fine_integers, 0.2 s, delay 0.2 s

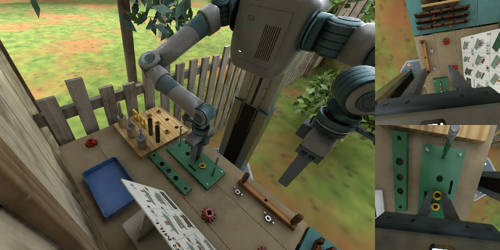R 441 32 25, 0 0 -100, -100 0 0, 30. L 448 369 295, 0 -1 -100, 100 0 0, 70. Base. Camera 869 351 683, -55 -51 -66, -73 68 9
44109,3233,2541,22143,-22253,53,2976,44812,36883,29478,22238,22160,-88,7023,0,0,0

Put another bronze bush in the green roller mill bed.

44058,3230,1345,22148,-22259,58,1954,44808,36884,29478,22236,22159,-86,7023,3,5,3
